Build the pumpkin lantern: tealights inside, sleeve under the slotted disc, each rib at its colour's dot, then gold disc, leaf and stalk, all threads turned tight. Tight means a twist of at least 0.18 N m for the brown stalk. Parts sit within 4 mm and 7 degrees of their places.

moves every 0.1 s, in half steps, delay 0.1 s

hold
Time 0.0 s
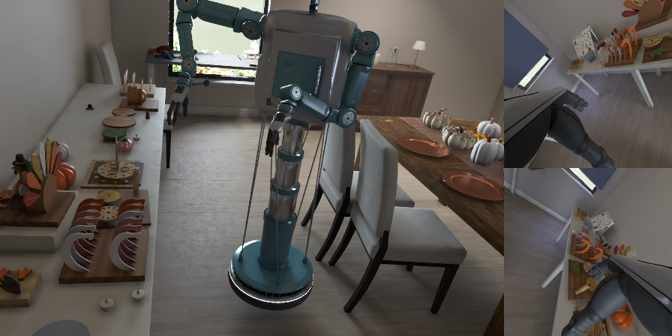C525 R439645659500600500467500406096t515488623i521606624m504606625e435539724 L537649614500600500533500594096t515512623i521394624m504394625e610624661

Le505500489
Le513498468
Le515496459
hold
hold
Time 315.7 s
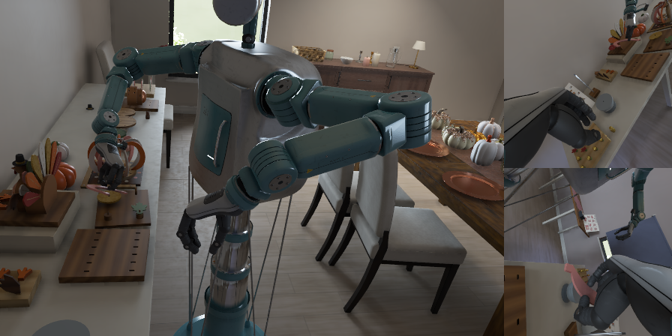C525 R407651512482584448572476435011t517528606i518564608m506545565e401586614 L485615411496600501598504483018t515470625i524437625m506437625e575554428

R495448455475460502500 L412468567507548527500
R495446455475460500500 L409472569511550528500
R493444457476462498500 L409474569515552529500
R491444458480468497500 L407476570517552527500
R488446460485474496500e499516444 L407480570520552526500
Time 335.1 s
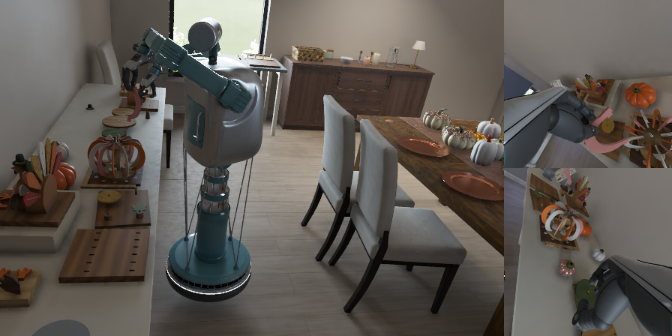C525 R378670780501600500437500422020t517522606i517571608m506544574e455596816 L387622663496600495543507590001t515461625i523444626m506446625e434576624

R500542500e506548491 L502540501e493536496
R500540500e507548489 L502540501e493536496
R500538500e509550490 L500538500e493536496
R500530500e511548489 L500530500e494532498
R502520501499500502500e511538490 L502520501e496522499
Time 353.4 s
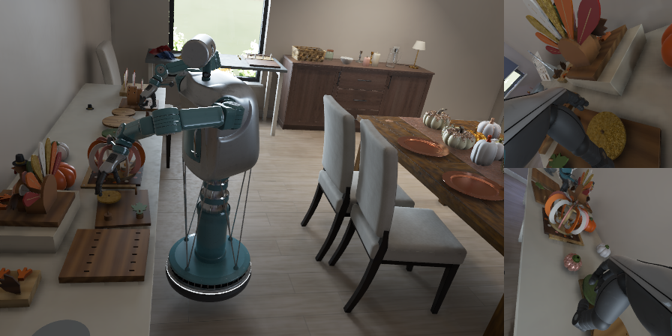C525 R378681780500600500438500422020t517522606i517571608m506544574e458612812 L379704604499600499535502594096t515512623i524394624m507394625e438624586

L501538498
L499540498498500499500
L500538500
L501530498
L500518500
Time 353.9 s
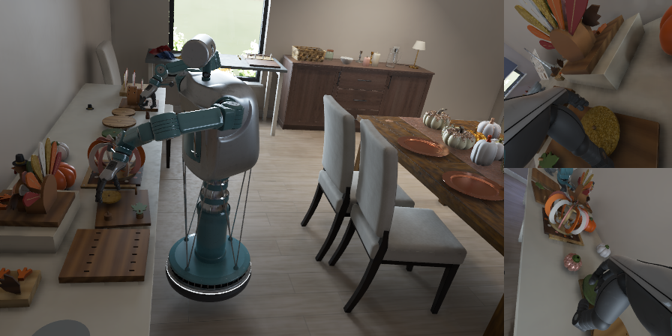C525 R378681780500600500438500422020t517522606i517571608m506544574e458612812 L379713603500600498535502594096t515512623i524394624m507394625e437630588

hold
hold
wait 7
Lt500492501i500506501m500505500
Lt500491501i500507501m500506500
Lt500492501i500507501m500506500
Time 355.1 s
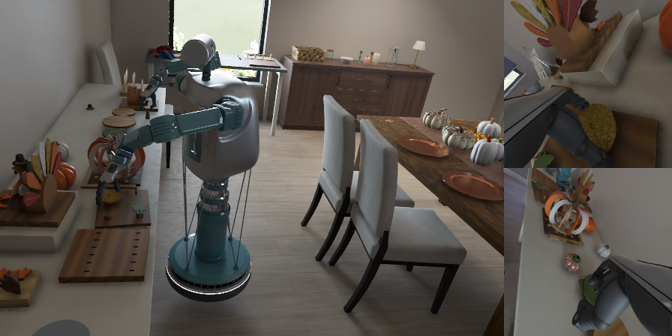C525 R378681780500600500438500422020t517522606i517571608m506544574e458612812 L379715603500600498535502594092t515506624i524400625m507398625e437631588

Li500505500m500506500
Lt500499500i500505500m500506500
Li500499500m500506500
Lt500495501i500501500m500501500
Lt500490502i500503501m500502501
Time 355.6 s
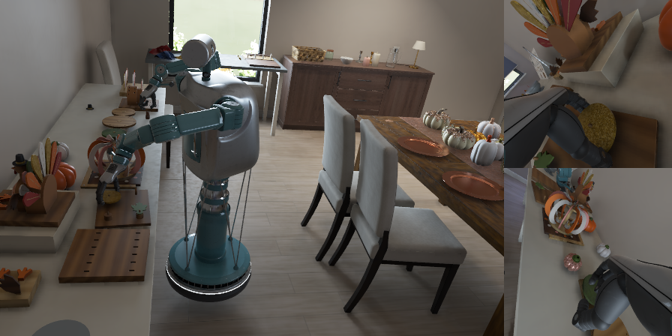C525 R378681780500600500438500422020t517522606i517571608m506544574e458612812 L379715603500600498535502594087t515505624i524403625m507403625e437631588

Lt500486502i500505501m500504501
Li500505501
L499494498m500506500
L499476498e500478500
L501450498
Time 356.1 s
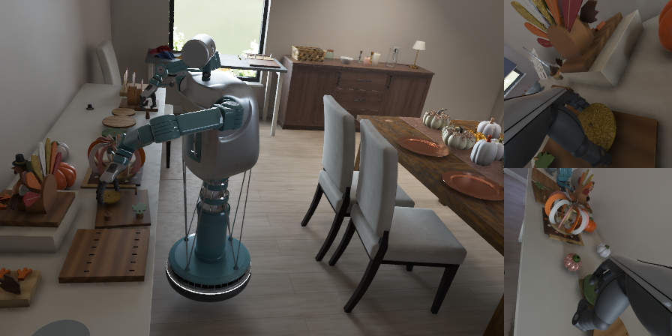C525 R378681780500600500438500422020t517522606i517571608m506544574e458612812 L379713603500600498535502594085t515503624i524404626m507403626e437629588

L500422500
L498406508500502500500
L495402528500510500500e508440502
L491406549501518498500e501440513
L488416569501526498500e495448519
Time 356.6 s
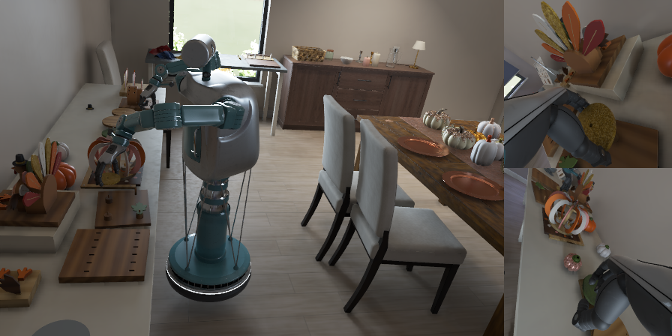C525 R378681780500600500438500422020t517522606i517571608m506544574e458612813 L378690608500600498541502591085t515503624i524404626m507403625e439615587

L486426581502534501500e492458523
L485434587502536501500e489464526
L483440593502536501500e483464533
L482446597502536501500e479472540
L482452599502536499500e478476542
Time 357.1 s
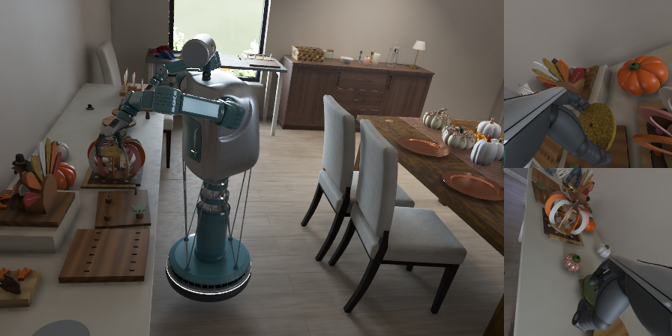C525 R378681780500600500438500422020t517522606i517571608m506544574e458612813 L375673632499600499567502574085t515503624i524404626m507403625e436605595

L481456601502536499500e477478546
L481464603500536500500e474484551
L480472606502536501500e473490553
L481486603502534501500
L484508589502526501500e469522546
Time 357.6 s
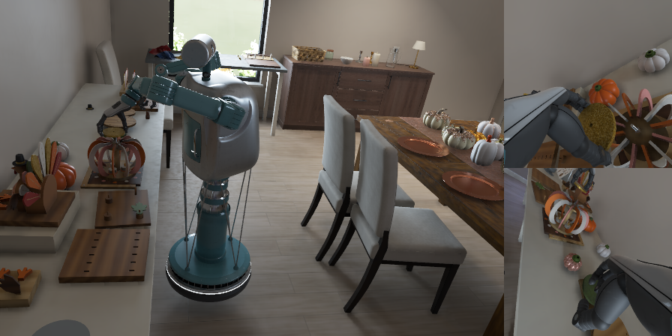C525 R378681780500600500438500422020t517522606i517571608m506544574e458612812 L370665659499600500587500549085t515503624i524404626m507403625e429602609

Re502500501 L488528569502518501500e468546533
L494538540e476556514
L498536514e486552498
L499526502500500500500e491542495
L501514498e495528497
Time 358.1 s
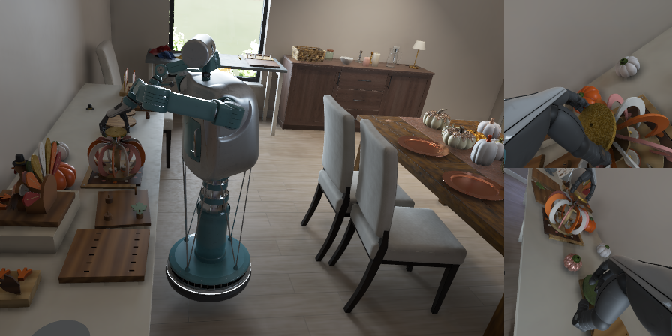C525 R378681780500600500438500422020t517522606i517571608m506544574e458612813 L369673668500600501591500542085t515503624i524404626m507403625e424614613

hold
L500500500
hold
Lt501488501i499506501
hold
hold
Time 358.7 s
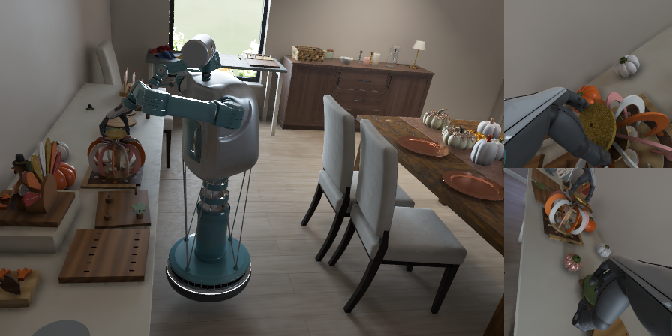C525 R378681780500600500438500422020t517522606i517571608m506544574e458612812 L369673668500600501591500542084t515503624i524404626m506403625e423615613

hold
L500502500498500501500
L502506501496500501500e497510503
L502506501496500501500e495520503
L500506500e496524499
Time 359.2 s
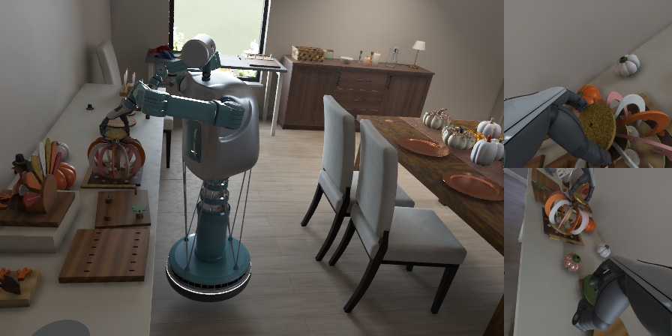C525 R378681780500600500438500422020t517522606i517571608m506544574e458612812 L369674668499600498591502542084t515503624i524404626m506403625e423617613

L500510500e496526499
L500512500e499522498
Le501512496
hold
hold
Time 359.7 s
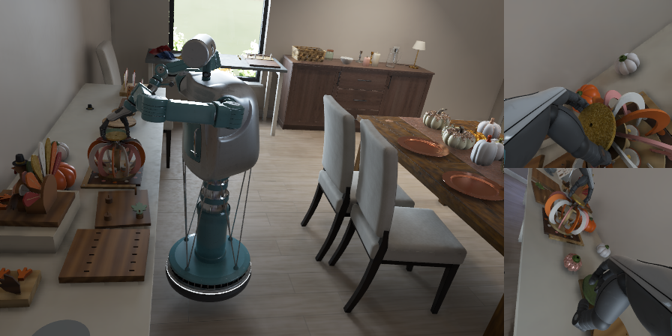C525 R378681780500600500438500422020t517522606i517571608m506544574e458612813 L369676668499600498591502542084t515503624i524404626m506403625e422621613

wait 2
L500510500
L500518500e498524499
L500522500e499534498
L500520500e499530498
Le501516498
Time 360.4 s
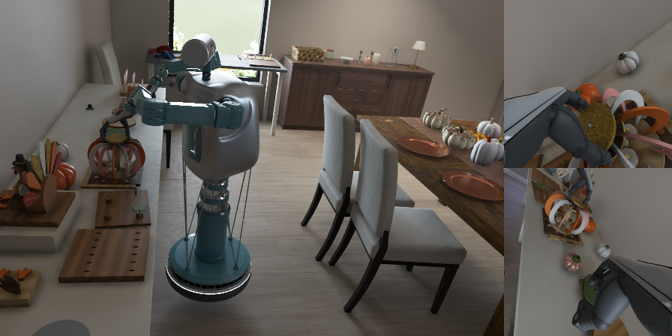C525 R378681780500600500438500422020t517522606i517571608m506544574e458612813 L369679668499600498591502542084t515503624i524404626m506403625e422627612

hold
L500504500
hold
hold
Lt500494501i500503500m500503500
L500502500t500501500i500501500m500501500
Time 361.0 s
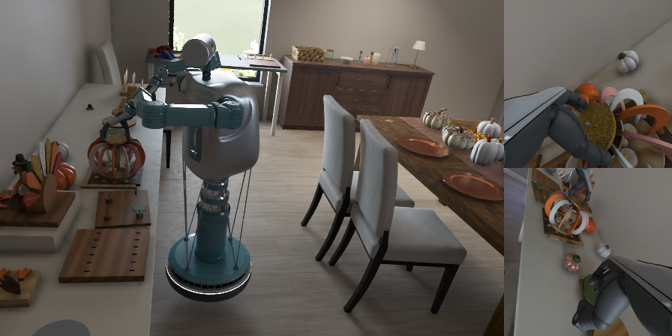C525 R378681780500600500438500422020t517522606i517571608m506544574e458612813 L369680668498600498591503542084t515503624i524404626m506403625e422627612

L500500500i500499500m500499500
Lt500501500i500498500m500498500
L500498500t500501500i500497500m500497500
L500496500t500502500m500497500
L500488500t500505499i500496500m500494500
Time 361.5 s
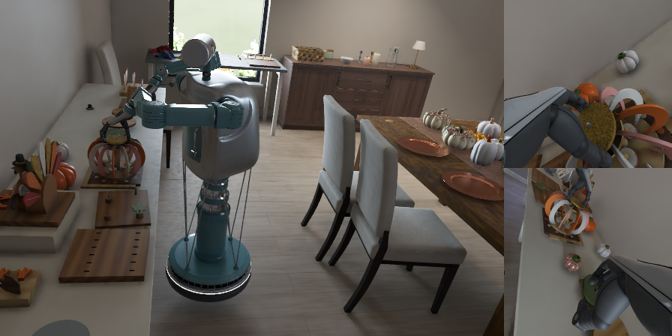C525 R378681780500600500438500422020t517522606i517571608m506544574e458612813 L369679668499600498591502542090t515505624i524400625m506400625e422627612

L500478500t500504500m500496500
L500472500i500498500
L500474500
L500484500
hold
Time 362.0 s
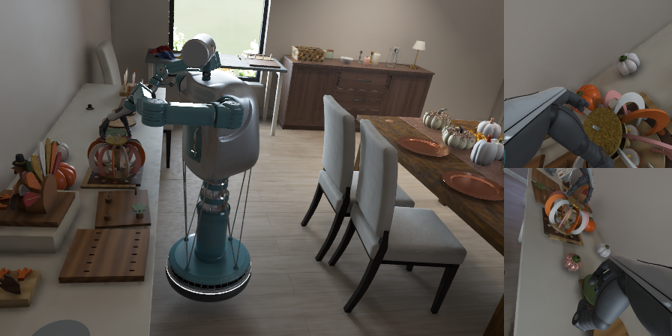C525 R378681780500600500438500422020t517522606i517571608m506544574e458612813 L369674668499600498591502542096t515510624i524397625m506396625e422624612

hold
L500500500
hold
L503494495500502500500t500492501i500504500m500506500
L509482482500504500500t500487501i500509500m500511500
L522480458500520500500t500487500i500508499m500512500
L536490435500546500500t500490499i500505498m500512500
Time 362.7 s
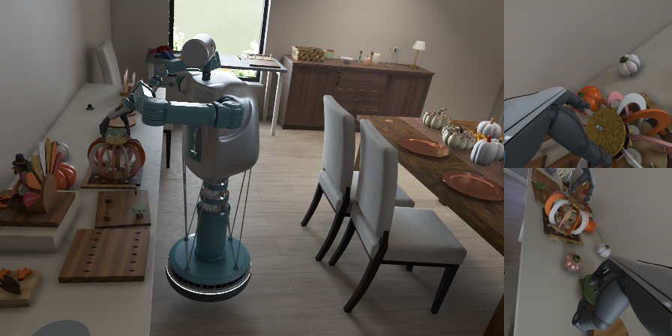C525 R378681780500600500438500422020t517522606i517571608m506544574e458612813 L370671666499600498592502539080t515500625i524406627m506404625e425623607

L544500423500566500500t500497500i500507499m500505500e579504374
L542508426501576498500t500498500i500505500m500504500e592508380
L538510436501580498500t500496500i500501500m500501500
L535512439501582498500t500491500i500501500m500503500
L533514438502582501500t500499500i500502500m500501500
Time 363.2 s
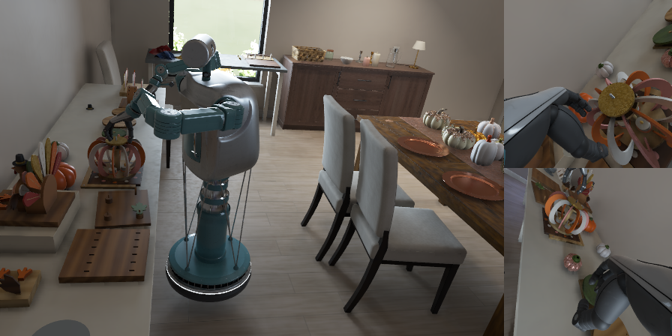C525 R378681780500600500438500422020t517522606i517571608m506544574e458612813 L380672648498600499598502478064t515492624i524412625m506413625e447626579

L533514438502582501500t500503500i500502500
L531514438500582500500t500504500
L531516438500582500500
L533518438500582500500
L535518439500582500500
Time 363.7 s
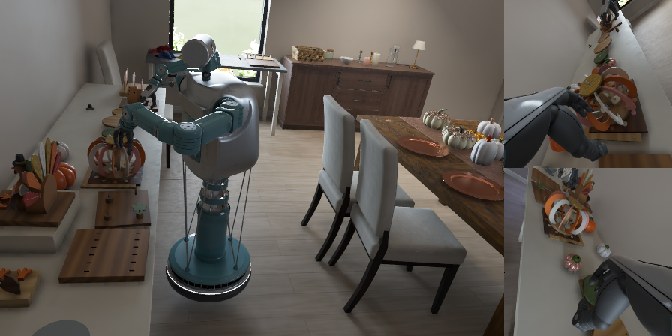C525 R378681780500600500438500422020t517522606i517571608m506544574e458612813 L389676631498600501558502419063t515492624i524414625m506414625e461633570

L534520441498584499500
L532520442498584499500
L532522442498584499500e474508514
L534522443499584498500e471502515
L534524441499584498500e469502516
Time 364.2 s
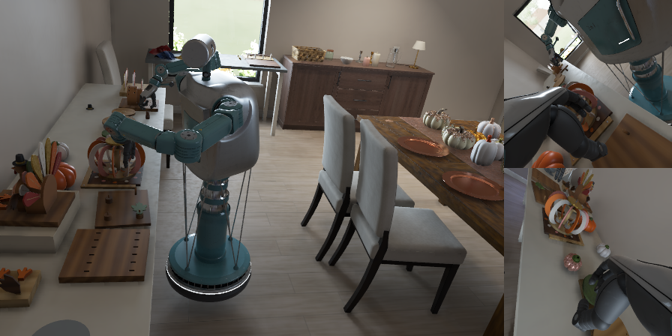C525 R378681780500600500438500422020t517522606i517571608m506544574e458612813 L397681616499600503489502401063t515492624i524414625m506414625e458638572

L532526442498584499500e468504518
L532526442496584499500e471496517
L533528445496584499500e474476514
L532530444496584499500e477458510
L530532444496584499500e481452509
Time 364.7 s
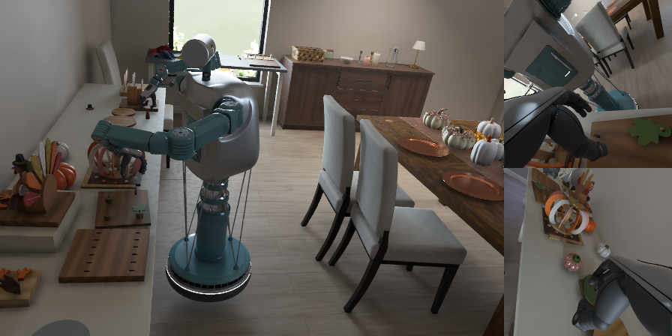C525 R378681780500600500438500422020t517522606i517571608m506544574e458612813 L405688601501600503425502434063t515492624i524414625m506414625e452634575

L533542440498580499500e491472504
L536556437498576499500e507498496
L531564446498558499500
L519562468498532499500
L507544488500512500500
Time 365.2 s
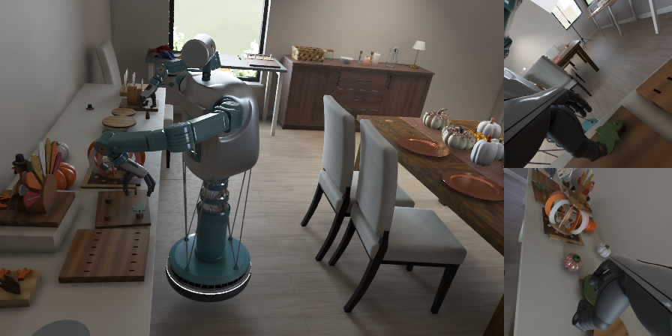C525 R378681780500600500438500422020t517522606i517571608m506544574e458612812 L413701586502600501401502490063t515492624i524414625m506414625e452634575

L503522497
hold
hold
L499500502
hold
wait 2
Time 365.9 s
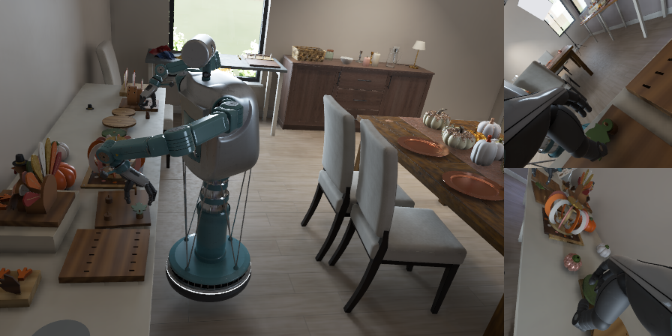C525 R378681780500600500438500422020t517522606i517571608m506544574e458612812 L414706585502600501400502492063t515492624i524414625m506414625e452635575

L498518501500496500500
L497534503500494500500
L497542503
L498538501498498501500
L500524500
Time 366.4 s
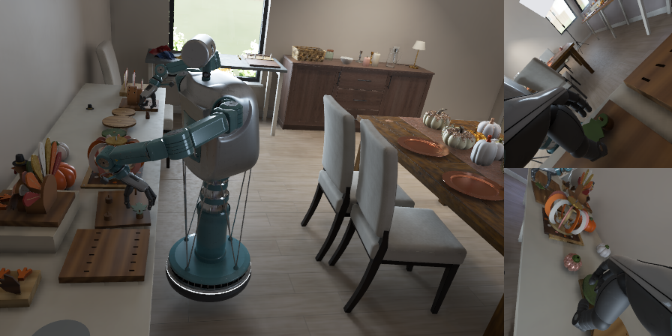C525 R378681780500600500438500422020t517522606i517571608m506544574e458612812 L413713586502600500401502490063t515492624i524414625m506414625e450640577

hold
hold
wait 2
Lt500495500i500505500m500505500
hold
Li500505500m500505500
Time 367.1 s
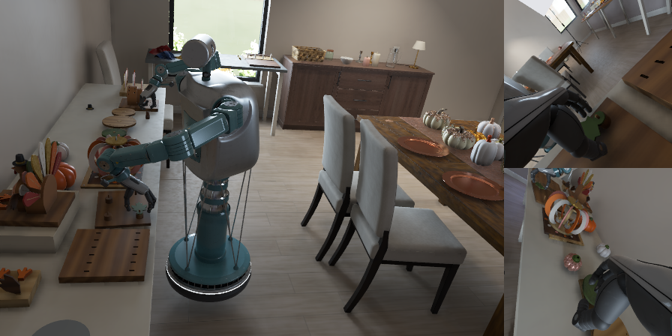C525 R378681780500600500438500422020t517522606i517571608m506544574e458612812 L413714586502600500401501489056t515489624i524417625m506417625e450640577

Lt500496500i500505500m500505500
Lt500496500i500505500m500505500
Lt500496500i500505500m500505500
Lt500496500i500505500m500505500
Lt500496500i500505500m500505500
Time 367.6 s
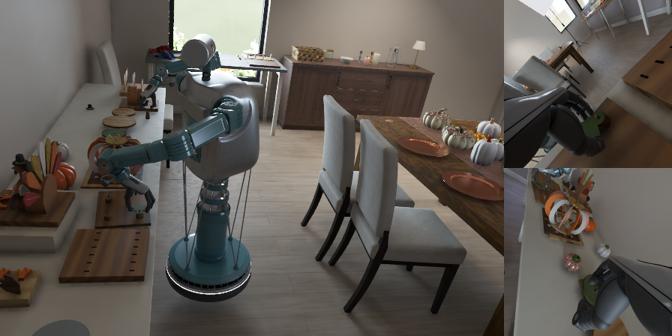C525 R378681780500600500438500422020t517522606i517571608m506544574e458612812 L413714586502600500401501489044t515484624i524425625m506425625e451640577

Lt500496500i500505500m500505500
Lt500496500i500505500m500499500
Lt500501500i500505500m500499500
Li500505500
Lt500496499i500500499m500503499
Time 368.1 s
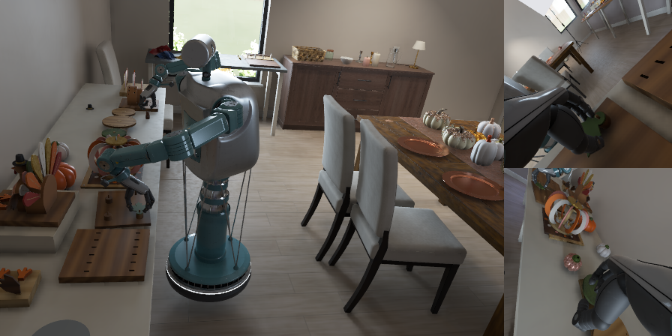C525 R378681780500600500438500422020t517522606i517571608m506544574e458612812 L413714586502600500401502489039t515483625i524432626m506425626e451640577

Lt500491499i500502499m500505499
Lt500491499m500505499
Lt500494499m500504499
L500488500
L500468500e502478494
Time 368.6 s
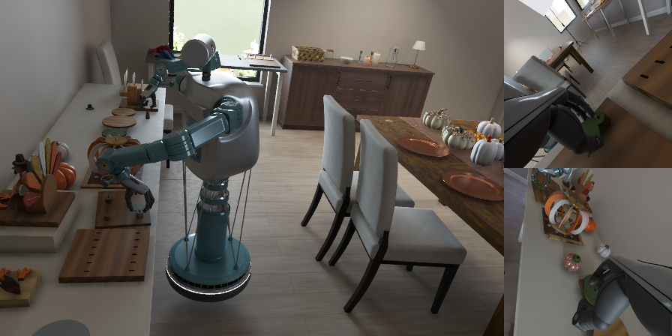C525 R378681780500600500438500422020t517522606i517571608m506544574e458612812 L413713586501600500401501489036t515480624i524432625m506426625e451640577

L500442500i499502500e506464491
L500418500e509452490
L493406511502494501500e503440495
L480412530501486498500e488446507
L465424553501474498500t500493499m500505499e474464518
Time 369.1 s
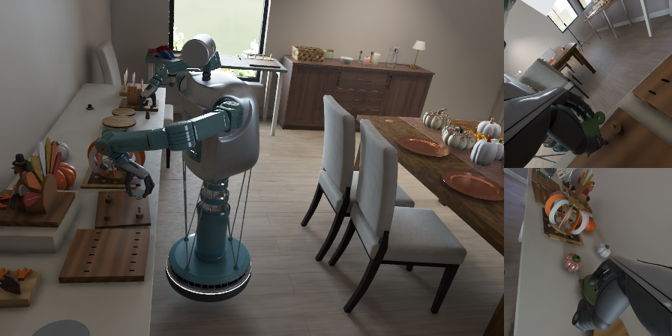C525 R378681780500600500438500422020t517522606i517571608m506544574e458612812 L412694589501600500401501485036t515480624i524432625m506426625e451628575

L454436571501460498500t500492499i500503499e466476526
L450444580500448500500t500493499e468482527
L446452585500442500500t500494499i500502499m500504499e466486528
L443458588502440501500t500493499m500505499e470488527
L443462590502440501500t500492499i499502500e470490527
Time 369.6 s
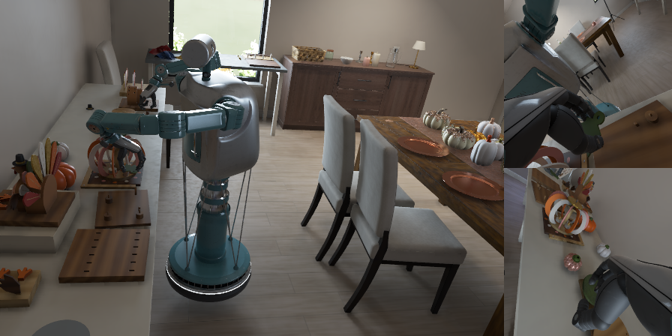C525 R378681780500600500438500422020t517522606i517571608m506544574e458612812 L399680609502600500418502443036t515480624i524432625m506426625e442623583

L443466590500440500500i499503500e477494525
L442470592500440500500
L440472592502440501500
L440474592501440502500
L440476592501440502500e481484524
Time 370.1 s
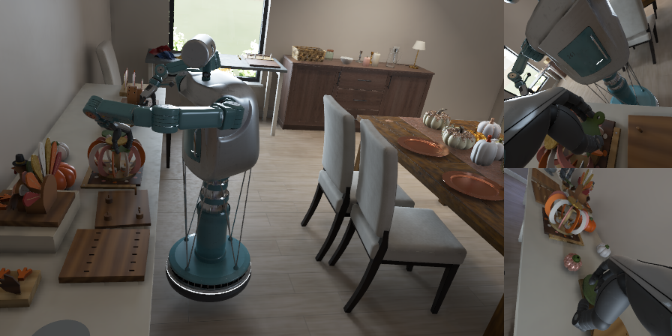C525 R378681780500600500438500422020t517522606i517571608m506544574e458612812 L383671636501600501463502407035t515480624i524432625m506426626e436621590

L442480594499440502500e480478528
L440484594499440502500e479478532
L440486594499442502500e478478537
L443492588501452502500e471482546
L450502578501468502500e470488552
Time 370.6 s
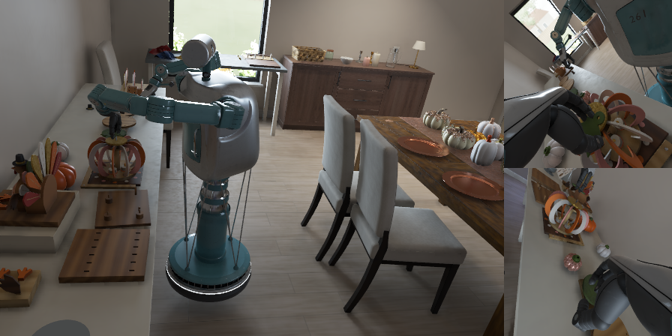C525 R378681780500600500438500422020t517522606i517571608m506544574e458612812 L369667658501600501508501400035t515480624i524432625m506426626e430615600

L462514556499484502500e476504543
L479524532499494502500e485512525
L491526510t501493499i500502499
L498520501t501495500i500501500m500504499
L500510500
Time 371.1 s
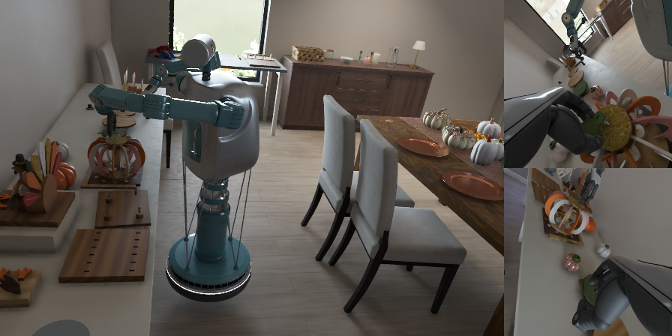C525 R378681780500600500438500422020t517522606i517571608m506544574e458612813 L364671666500600502515502401036t516480624i524432625m506426626e426617606

L500504500t500494499
hold
hold
hold
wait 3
L501504498503500503500
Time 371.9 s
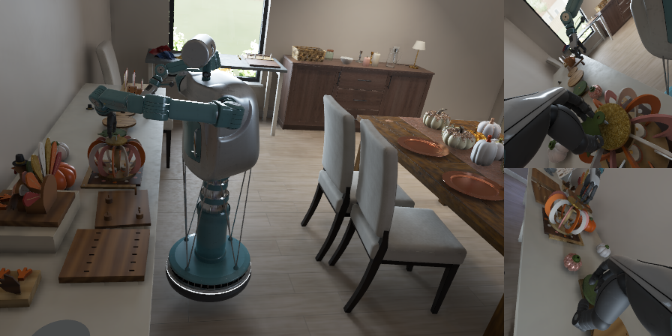C525 R378681780500600500438500422020t517522606i517571608m506544574e458612813 L364672666500600502515502401036t516480624i524432625m506426626e426618606

L502510499505502505500
L502510501503502505500
L500508500501502502500
L500508500
L500512500
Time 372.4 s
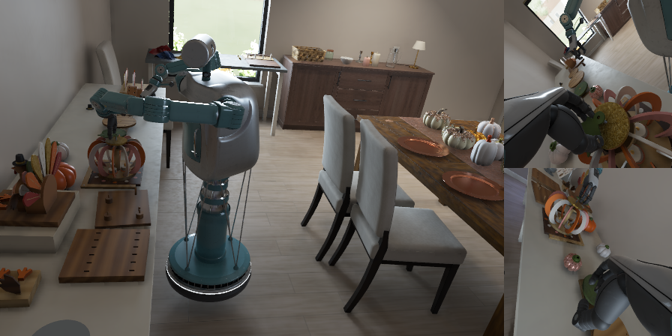C525 R378681780500600500438500422020t517522606i517571608m506544574e458612813 L364674666497600504513504401036t516480624i524432625m506426626e426620604

hold
hold
L500500500
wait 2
L500502500
hold
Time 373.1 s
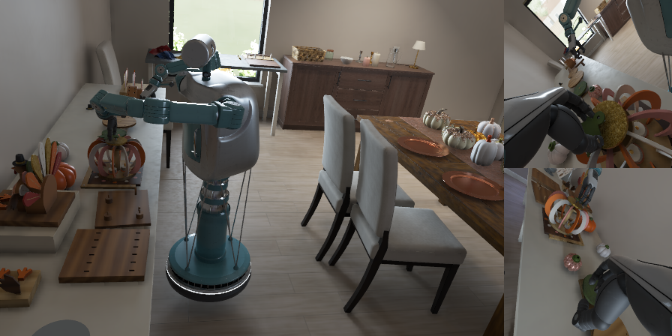C525 R378681780500600500438500422020t517522606i517571608m506544574e458612813 L364675666497600504513504401036t516480624i524432625m506426626e426620604

hold
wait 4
L500508500
L500514500
L500512500
hold
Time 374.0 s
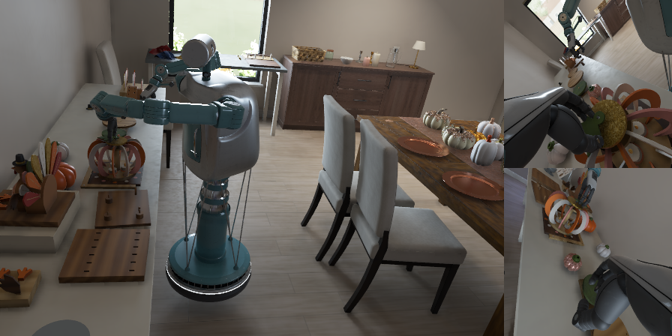C525 R378681780500600500438500422020t517522606i517571608m506544574e458612813 L364677666497600504513504401036t516480624i524432625m506426626e426622604

hold
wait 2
Rt500499501i500501502m500500501
Rt501495509i500508511m499501512
Rt502483516i502521517m499514535
Rt499472515i503529513m499537546
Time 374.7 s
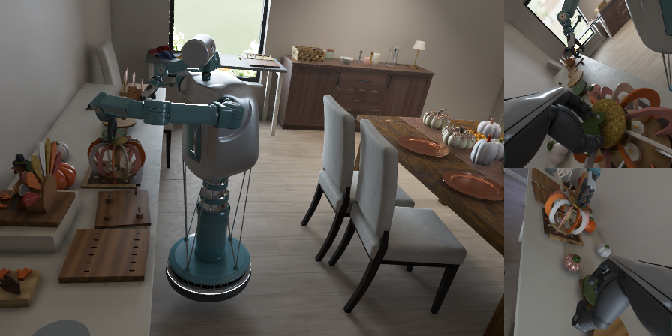C525 R378681780500600500438500422033t518516616i517582620m505545590e458612813 L364677666497600504513504401036t516480624i524432625m506426626e426622604

Rt500473507i505523504m501557535
Rt498483500i504508500m501543515
Rt498492499i504503499m501527502
Rm501512500
hold
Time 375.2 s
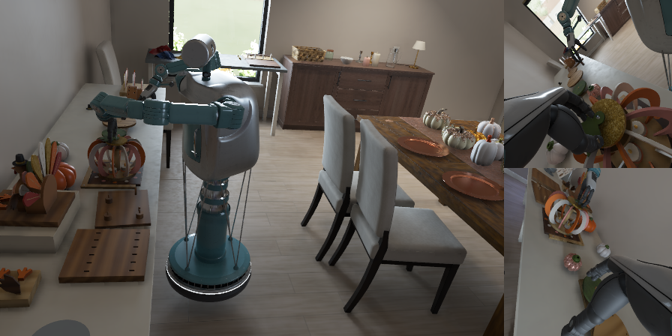C525 R378681780500600500438500422096t515488623i523602626m506604626e458612813 L364677666497600504513504401036t516480624i524432625m506426626e426622604

Rm500502500
R498492506t500505501i501496500m500494499 Lt499497500m500502500
R495480517500502500500t500511501i501490500m500488499 L500498500t500501500i500501500m500501500
R491478543500510500500t500515501m500489499 Li500499500m500499500
R482486576500524500500t500514500i500495498m500488500 L500498500t500501500i500498500m500498500
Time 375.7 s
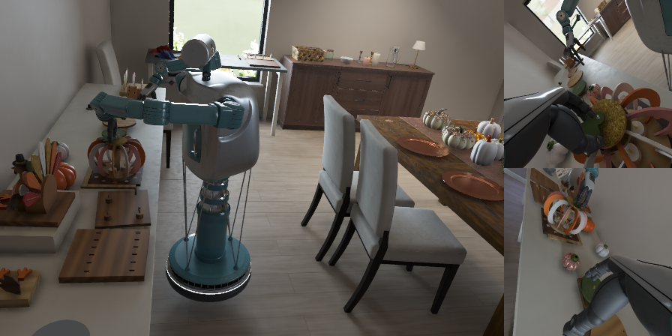C525 R377678784500600500435500424081t515498624i524593626m506596625e459612812 L364677666497600504513504401038t515482624i524432626m506426626e426622604

R474496603500538500500t500513500i500493499m500487500 L500498500t500502500i500497500m500497500
R471504614500550500500t500513500i500488500m500488500 L500496500t500503500i500497500m500497500
R472510619500556500500t500513500i500487500m500488500 L501486498t500506500i500490500m500494500
R472514619501558498500t500510500i500488500m500489500 L503466495t500504500m500497499
R472518619502560499500t500501500i500499500m500499500e474482503 L520448480500496500500e521460475
